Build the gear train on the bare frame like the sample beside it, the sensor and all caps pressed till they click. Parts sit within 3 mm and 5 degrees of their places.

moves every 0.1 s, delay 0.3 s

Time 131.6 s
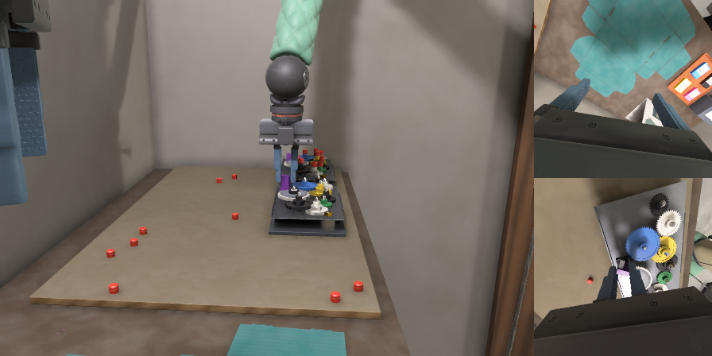C515 R508569493500600500600500493020e539403547 L464519318500600500536499407110e549466224

hold
R501502502
R501502501
hold
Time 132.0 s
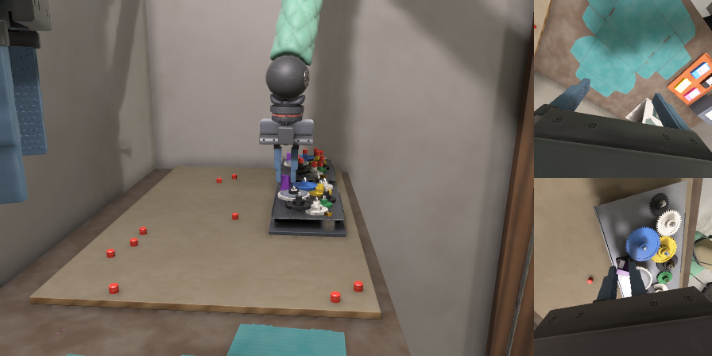C515 R508569493499600500600501493020e539403547 L464519318500600500536500407110e549466224

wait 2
R502505501
R502508501
R502509501
hold
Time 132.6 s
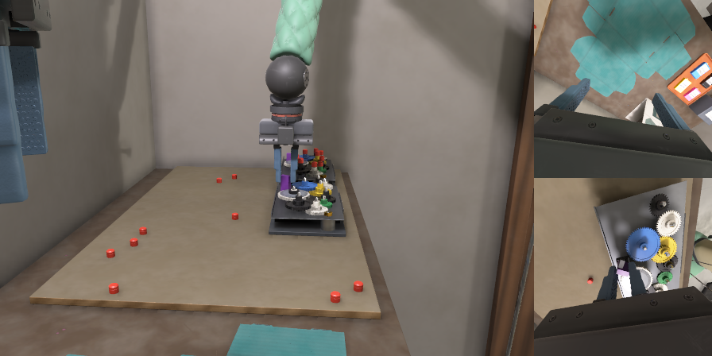C515 R508569493499600500600501493020e539403547 L464519318500600500536500407110e549466224

hold
R502503501
R502498501
R502494500
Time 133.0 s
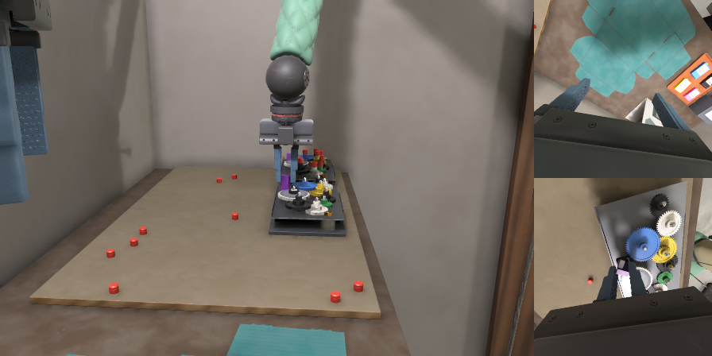C515 R508569493499600500600501493020e539403547 L464519318500600500536500407110e549466224

R502491499
hold
R502495499
hold
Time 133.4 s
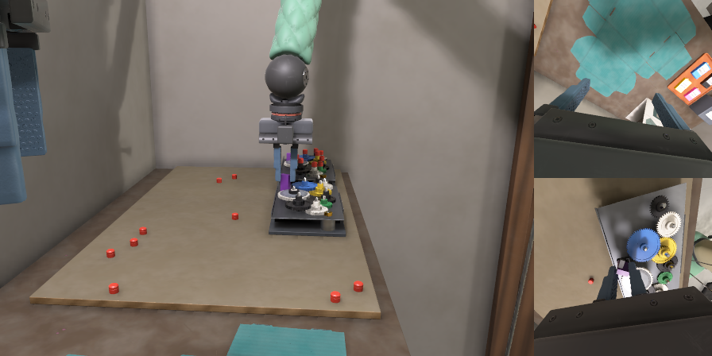C515 R508567494500600500600500493020e540401546 L463519319500600500536499407110e549466224

hold
R502500500
R503502499
R503503499
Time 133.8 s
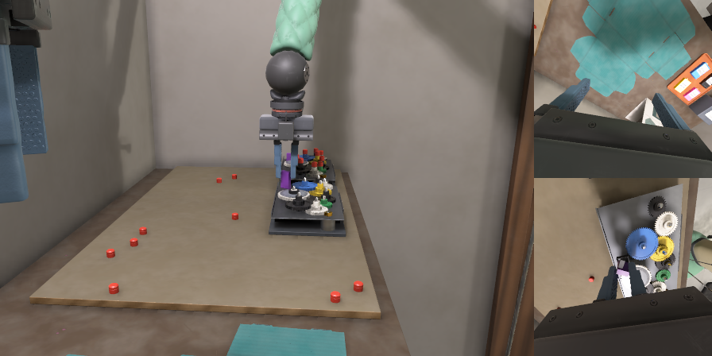C515 R508566493500600500600500493020e539400546 L464519318500600500536500407110e549466224

R503504499
R502504499
R502502499
hold
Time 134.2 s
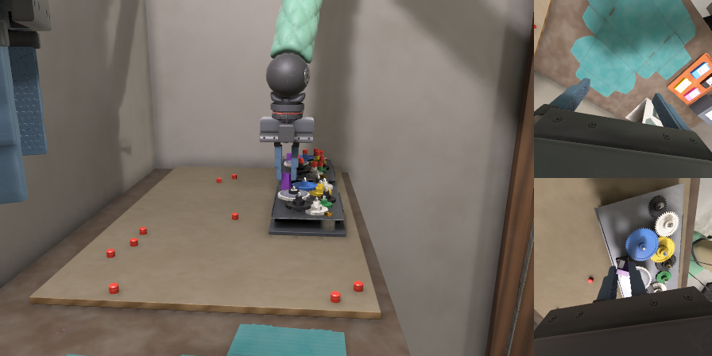C515 R509568494500600500600500493020e540402546 L464519318500600500536499407110e549466224

R502500500
hold
hold
R501504500
R500508500
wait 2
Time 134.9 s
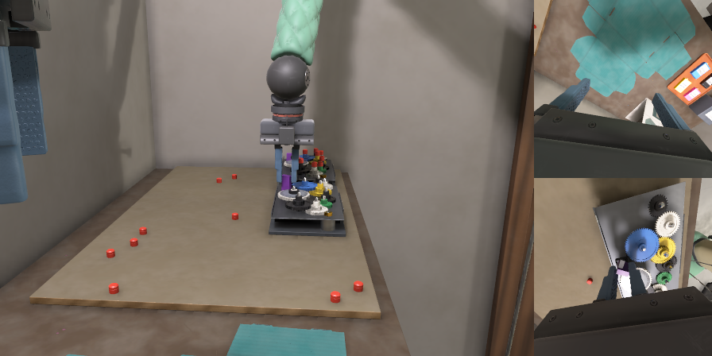C515 R509569493500600500600500493020e540403547 L464519318500600500536500407110e549466224

hold
hold
R500505500
R500502500
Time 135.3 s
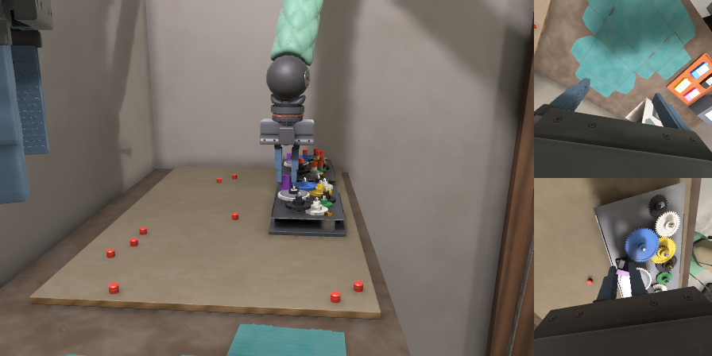C515 R509569493500600500600500493020e539404547 L464519318500600500536500407110e549466224

hold
hold
R501502500
hold
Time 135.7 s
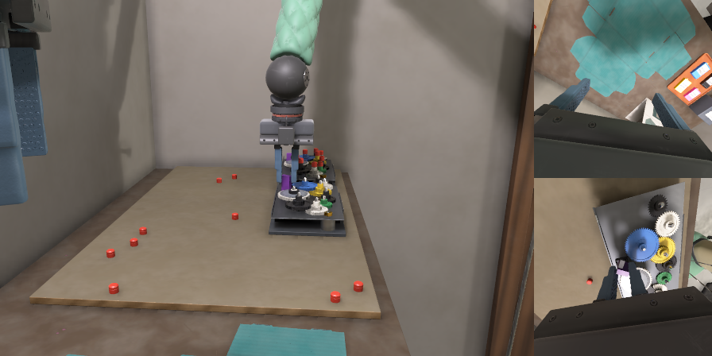C515 R509569493500600500600500493020e539403547 L464519318500600500536499407110e549466224

hold
R500502500
hold
hold
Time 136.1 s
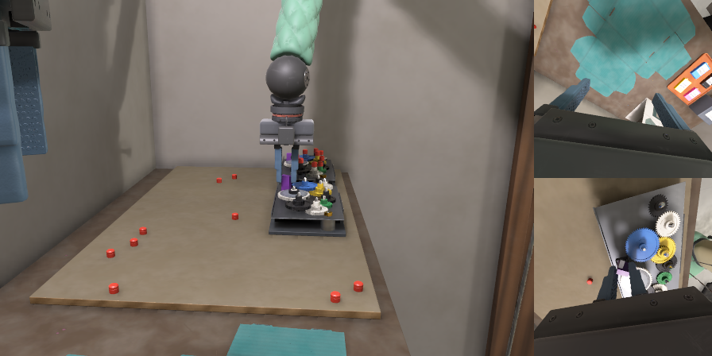C515 R509569493500600500600500493020e539403547 L464519318500600500536500407110e549466224

hold
hold
R501505500
R501508500
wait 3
R501503500
R501498500
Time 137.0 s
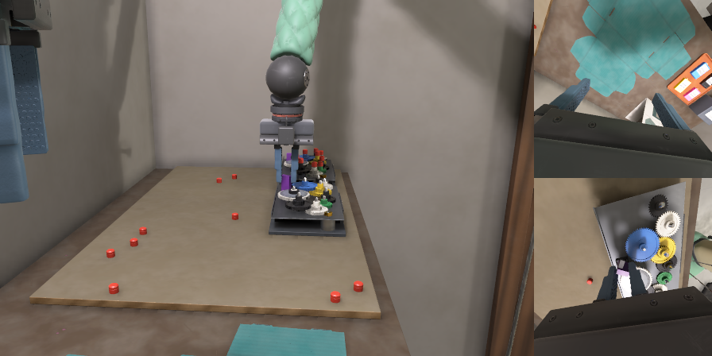C515 R509569493500600500600500493020e539403547 L464519318500600500536500407110e549466224

R501494500
R501491499
R502491498
hold
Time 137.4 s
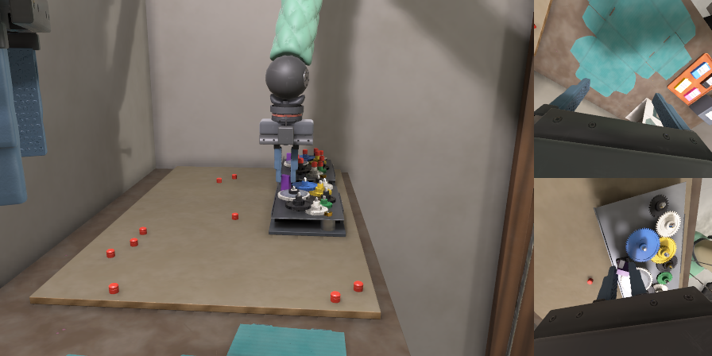C515 R508568494500600500600500493020e539402546 L463519318500600500536499407110e549466224

hold
hold
R501501501
R500502501
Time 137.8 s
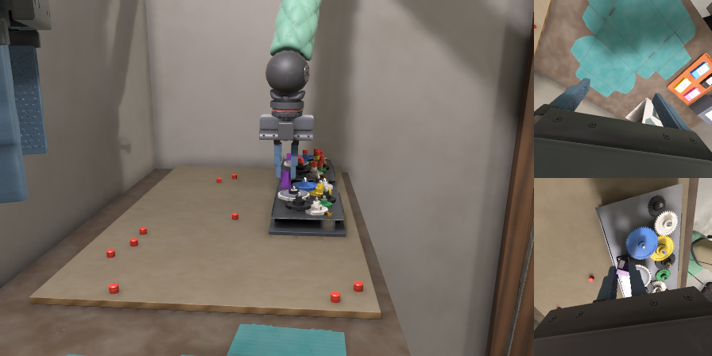C515 R509566493500600500600500493020e540400546 L464519318500600500536500407110e549466224

R501503500
R502504499
R502504499
hold
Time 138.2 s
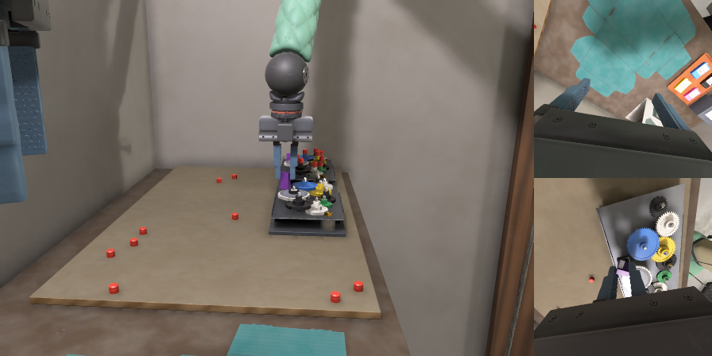C515 R508568494500600500600500493020e539401546 L464519318500600500536499407110e549466224

R502500500
hold
hold
R502504499
R503507499
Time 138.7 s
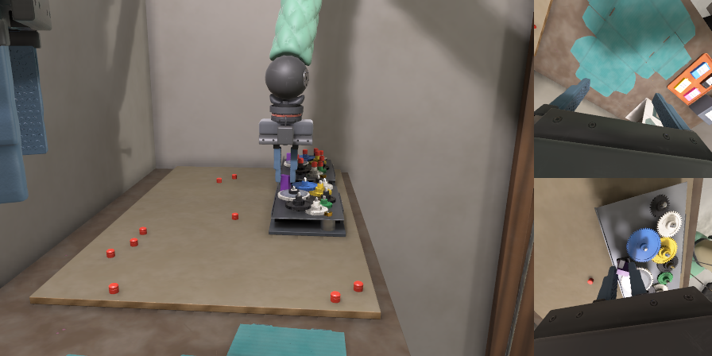C515 R508569494500600500600501493020e539403547 L464519318500600500536500407110e549466224

R503508500
hold
hold
R502505499
R502503499
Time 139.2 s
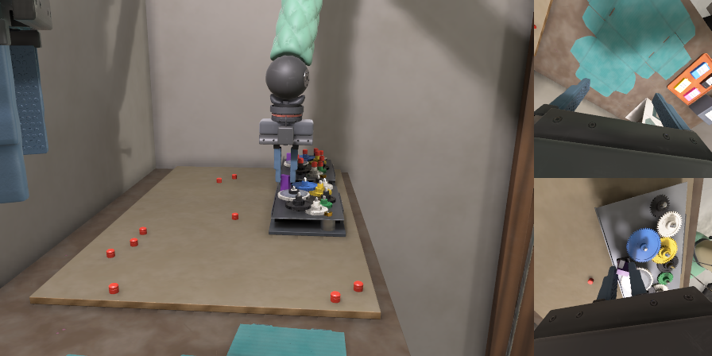C515 R508569494499600500600501493020e539403547 L464519318500600500536500407110e549466224

R503502499
hold
hold
R504502500
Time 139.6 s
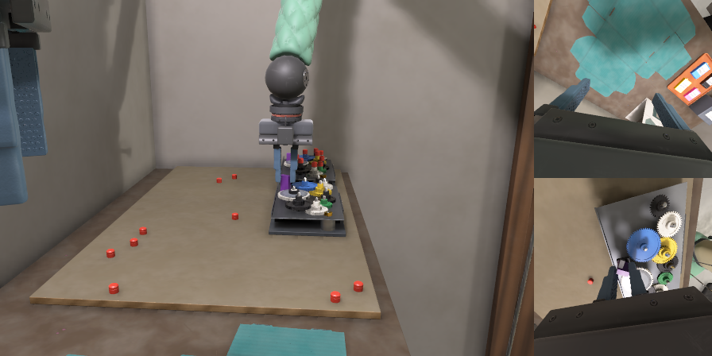C515 R508569494500600500600500493020e539403547 L464519318500600500536499407110e549466224

R503502500
hold
R502502500
R502502499
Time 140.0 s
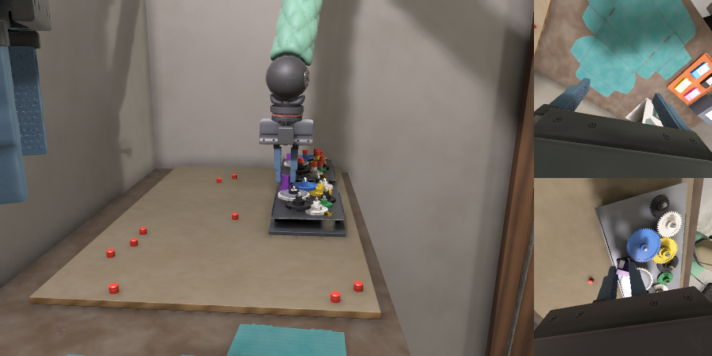C515 R508569494499600500600501493020e540403547 L464519318500600500536500407110e549466224

hold
hold
R503505499
R503508499
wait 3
R503503500
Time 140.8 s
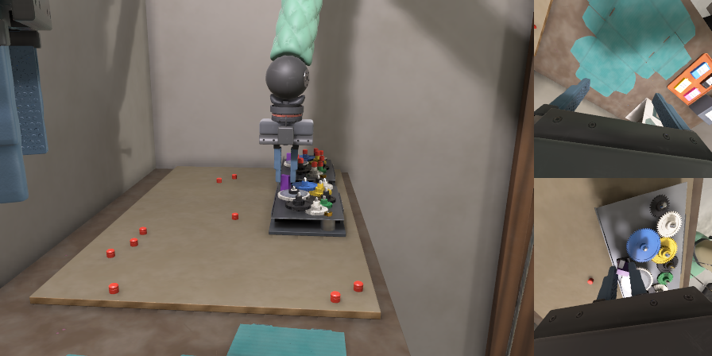C515 R508569494499600501600501493020e539403547 L464519318500600500536500407110e549466224

R503498499
R503493499
R502490499
hold
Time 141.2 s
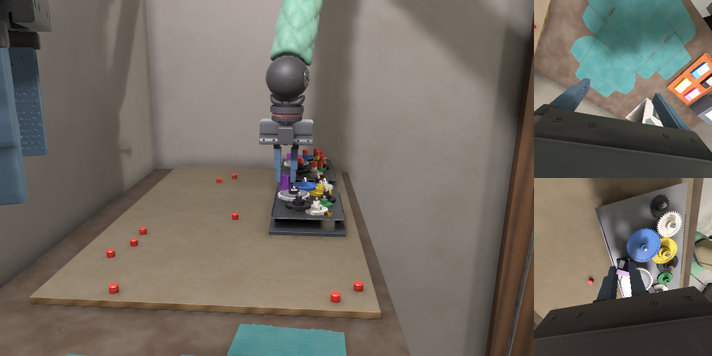C515 R508569494499600500600501493020e539403547 L464519318500600500536499407110e549466224

hold
R502498500
hold
hold
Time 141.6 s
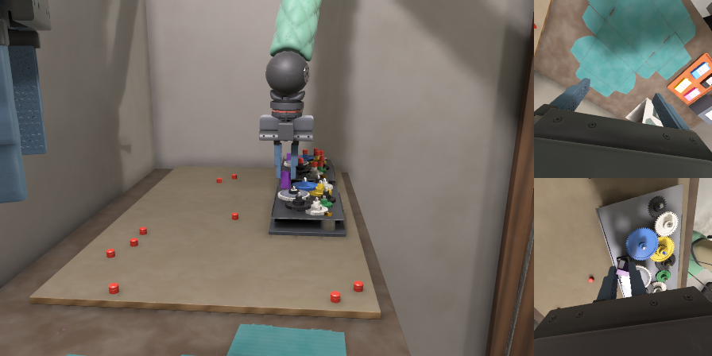C515 R509567493500600500600500493020e540400546 L464519318500600500536500407110e549466224

R502499501
R502499502
R502500502
hold
